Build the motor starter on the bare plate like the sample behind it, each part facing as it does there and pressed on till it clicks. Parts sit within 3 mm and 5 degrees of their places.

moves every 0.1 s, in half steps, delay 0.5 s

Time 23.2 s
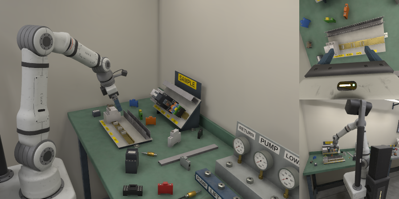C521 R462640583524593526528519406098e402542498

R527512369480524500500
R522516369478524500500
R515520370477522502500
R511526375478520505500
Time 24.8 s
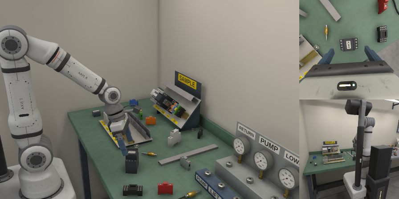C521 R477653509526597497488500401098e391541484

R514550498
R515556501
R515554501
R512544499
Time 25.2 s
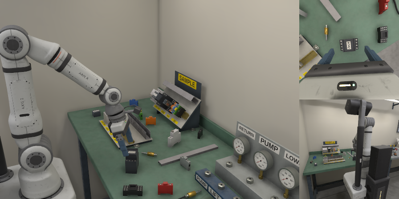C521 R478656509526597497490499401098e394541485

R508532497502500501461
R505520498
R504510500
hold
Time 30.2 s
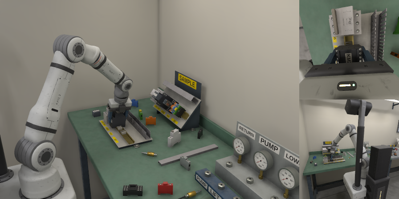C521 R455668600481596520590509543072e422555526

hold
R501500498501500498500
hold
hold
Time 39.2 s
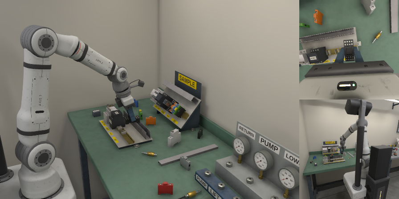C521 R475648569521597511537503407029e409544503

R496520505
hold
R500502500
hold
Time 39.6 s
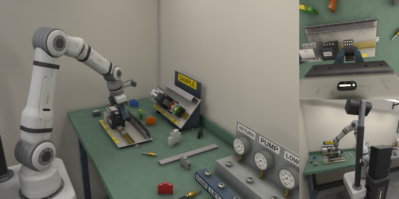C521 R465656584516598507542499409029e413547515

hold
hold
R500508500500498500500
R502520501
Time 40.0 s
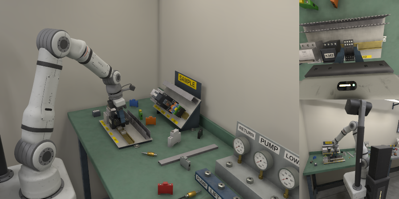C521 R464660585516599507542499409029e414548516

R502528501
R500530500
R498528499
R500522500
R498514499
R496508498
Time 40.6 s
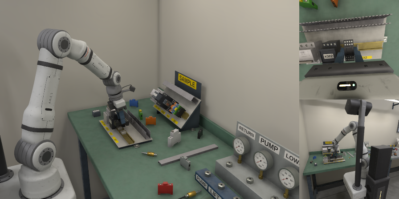C521 R464662585515599507543499410029e415549518

R495502497
R493500497
R493500497503500495500
R491502496505500489500
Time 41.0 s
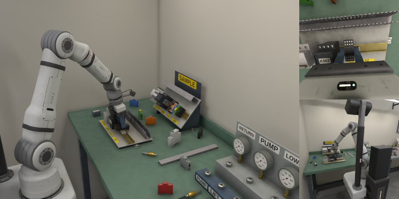C521 R464668585515599507543499410029e416550520

R493502497506500487500
R493502497505500489500
R495502497503500495500
R498502499
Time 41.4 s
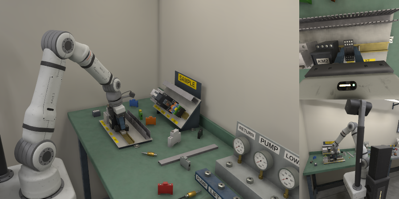C521 R463669585516598507543500409029e415550520

R498502499499500502500
hold
hold
R500508500
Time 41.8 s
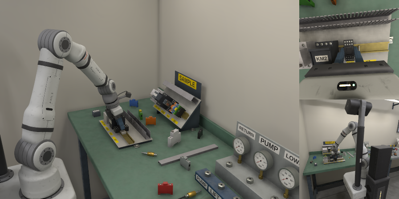C521 R463669584527596512543499409029e413549519

R502516501
R504524502
R504530502
R504530502
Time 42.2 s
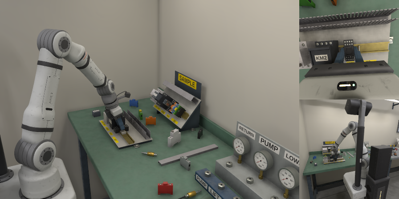C521 R463669584526596512543499409029e413549519

R504528502
R502518501
R502508501
R500500500
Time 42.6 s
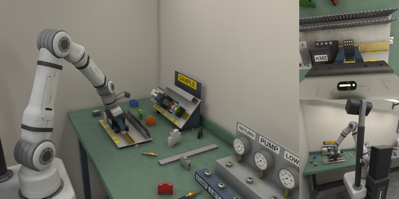C521 R463669584527596512542500409029e414549519

R500494500
hold
hold
R500494500499500502510
R500494500499498502509
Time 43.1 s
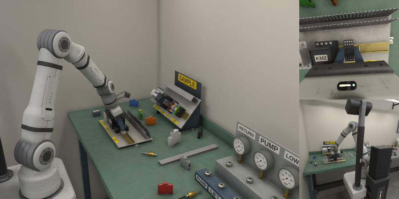C521 R463669584527596512542499409029e413549519

hold
hold
R498498499
R493484497
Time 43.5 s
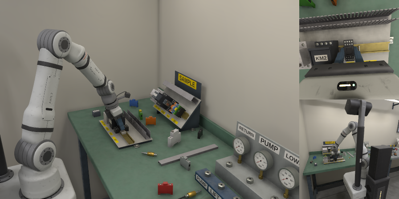C521 R463669584527596512542500409030e413549519

R487462494501500498500
R480428491
R481402493501502498500
R513408519503506499500
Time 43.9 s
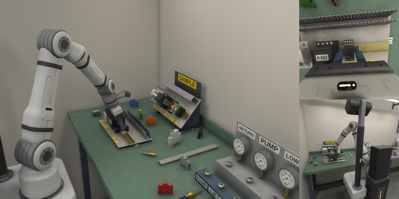C521 R463669584526596512543499410038e413549518

R550438553505512498500
R582478579512522497500
R594506586517532492500
R599526580510538487500
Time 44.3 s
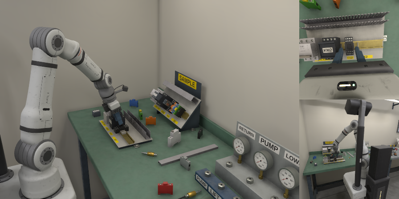C521 R460655583527595512543500410038e407545509

R597542570500538480500
R585552554494532480500
R568552534492524479500
R544542519495514487500
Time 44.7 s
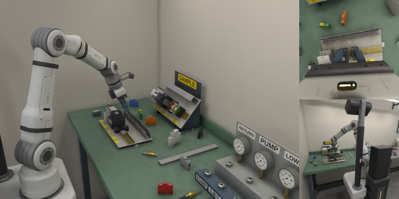C521 R474648597532594515529506404038e413548517

R526532510
R513518502
R504508500
R500502500
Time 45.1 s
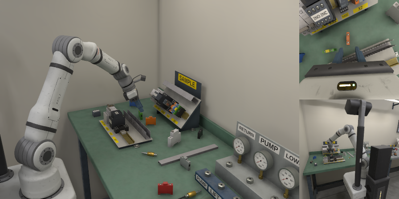C521 R492657608546589504507501400038e423560535

hold
hold
R507508499500502500500
R512518497500504500500
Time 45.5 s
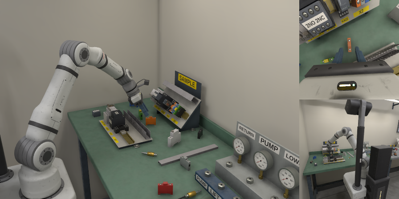C521 R495662609548588502504500400038e426563539

R521532499
R522538500
R520534500
R513526502500500500462
R508514502
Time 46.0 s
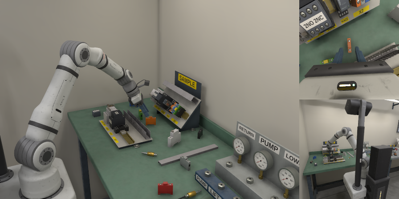C521 R497664609548588501503500400038e427564540

R504508500
hold
hold
hold
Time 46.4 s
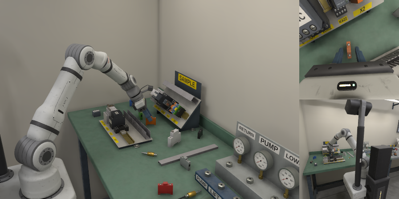C521 R501670609548588501503500400038e430568543

hold
R500482500
R496462498
R479436492
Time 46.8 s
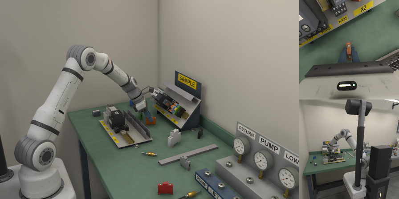C521 R501672609548588501503500400012e431568543

R459420483502498501500
R442412473506490507500
R434418458509480513500
R432432443510474516500
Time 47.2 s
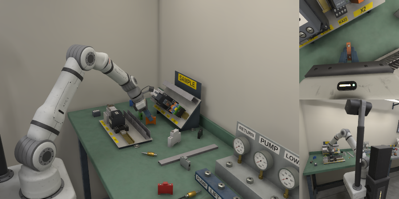C521 R501668609548588501503500400011e430567542

R430450429508470515500
R430474418500470509500
R436498410492472503500
R445530414487476500500
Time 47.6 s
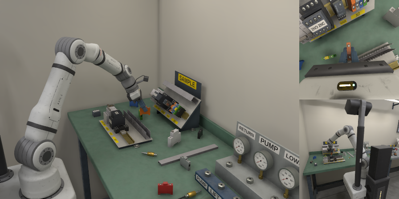C521 R490651604544589508510504401011e421555529

R457554427487480500500
R473566450489484499500
R485564471494488499500
R493550486
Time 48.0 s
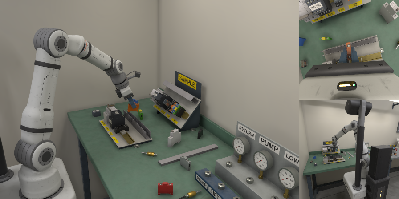C521 R476645588536592518530507405011e410545509

R498532495
R498516499
R500508500
R500502500
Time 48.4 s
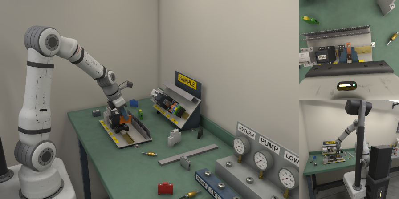C521 R470657576534593515542500409011e408545507

hold
hold
R503510499
R504522497
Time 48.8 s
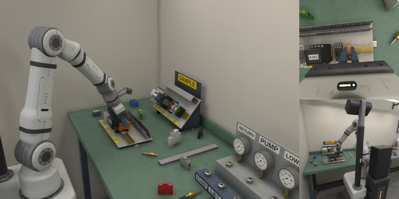C521 R469662576534593515542500409011e410545509

R503524499
R500520500
R497512501500498500500
R497508501
R494504499
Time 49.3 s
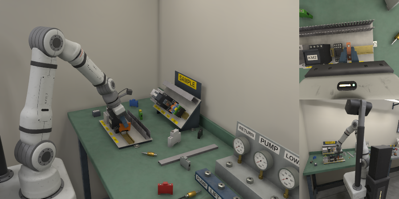C521 R470664576534593515542500409011e411546510

R491502496
R491502496503502495500
R493502497505500489500
R493502497507500486500
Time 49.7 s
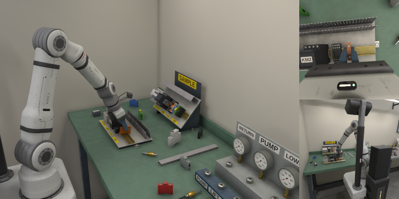C521 R470667576534593515543499410011e412546512

R495502497506500487500
hold
R499504502
hold
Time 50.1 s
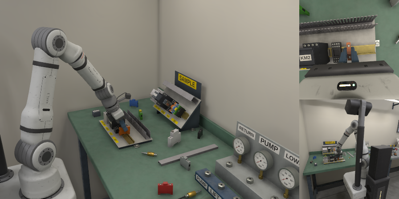C521 R469667575538591517542499409011e411546511

R500504500500500500500
R500504500
hold
hold
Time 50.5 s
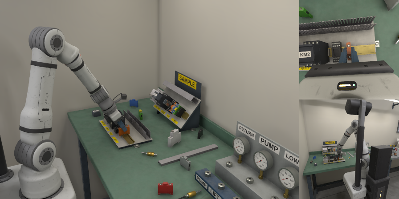C521 R468667575544588520542499409011e410546511

R502510501
R504516502
R504522502
R505526503
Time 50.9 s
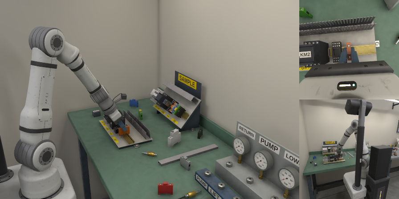C521 R468667575544588520542499409011e410546511

R504528502
R504526502
R502518501
R500508500
R498500499
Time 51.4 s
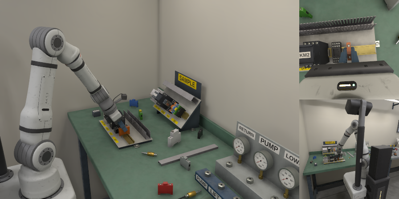C521 R468667575544588520542500409011e410546512

R496496498
R496494498
hold
hold
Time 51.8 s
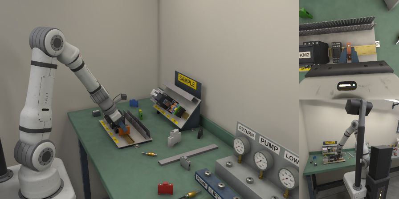C521 R468667575544587520542500409011e410546511

R496494498499498502510
R496494498499498502508
hold
hold
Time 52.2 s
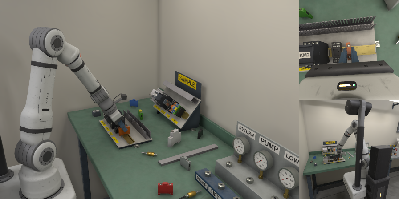C521 R468667575544587520542500409011e410546510

R499500502
R493486497500502500500
R488468492501502498540
R493442488502504501540
R509424486503508508540
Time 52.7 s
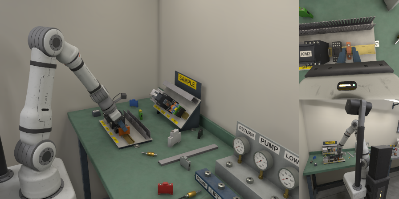C521 R468666575544588520543500410019e409545510

R538426485508520519540
R568444483514530527540
R594462483519542529540
R608472478522552528540
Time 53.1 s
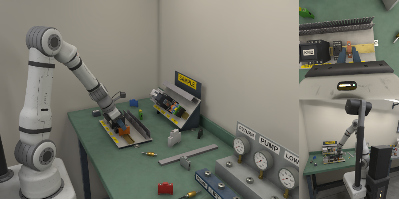C521 R466662574544587520542500409024e406544504

R613480476522560524540
R616490475518564517532
R614500474508564519500
R609506472499560526500
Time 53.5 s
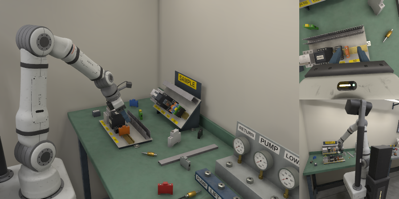C521 R476648571535592521526512404060e407543499

R602516471489556532500
R592522473485550537500
R580532476484542534500
R565536480487532527500
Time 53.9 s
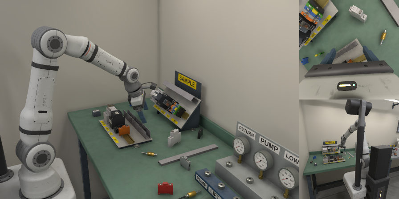C521 R500645566528594520480526406096e420547504

R541534488493516514500
R520528494
R505516498
R503506499
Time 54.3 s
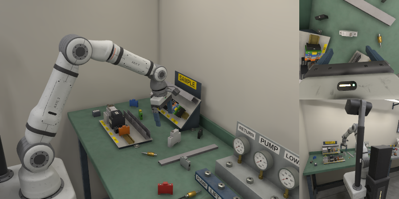C521 R520648560509599505441509420106e442558513

hold
R500500500500502500500
hold
hold
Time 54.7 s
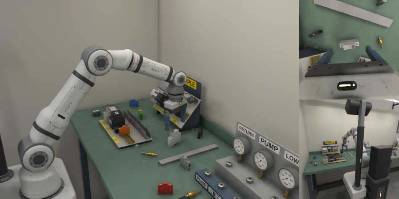C521 R528655557499600500432500427106e451565516

R498512499500496500500
R496524500500494500500
R496536500
R498544499
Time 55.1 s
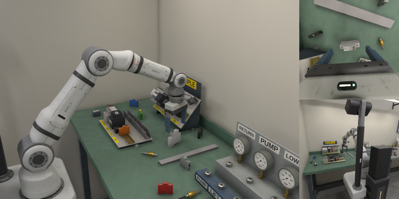C521 R528656557500600500432500427106e451565516

R500550500
R500550500
R500540500
R500530500501500498461
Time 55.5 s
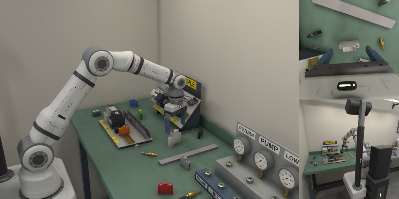C521 R528659557500600500433500425106e452565517

R498518499
R498510499
R500502500
hold
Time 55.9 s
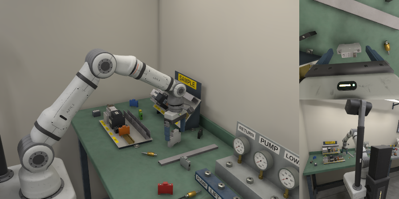C521 R528669557499600500433500425106e454568518

hold
hold
R497478501
R494452504501502498500
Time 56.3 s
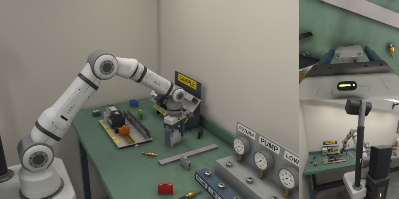C521 R528673557500600500433500425089e455569518

R485418513504504491500
R471398524510508483500
R453394540518512475500
R436404552525514470500
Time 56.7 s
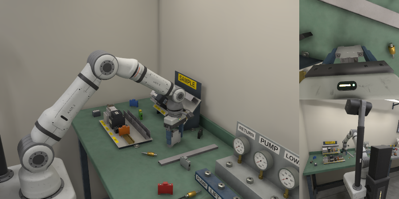C521 R528673557500600500433500425079e455569518

R422420563529514472500
R413434567531514477500
R407450571527514489500
R400464572520514500500
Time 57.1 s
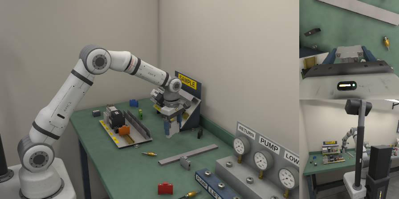C521 R524655561509599505431510429079e441558514

R393478571508514517500
R388488569495514529500
R386496568482514538500
R385506565472514544500
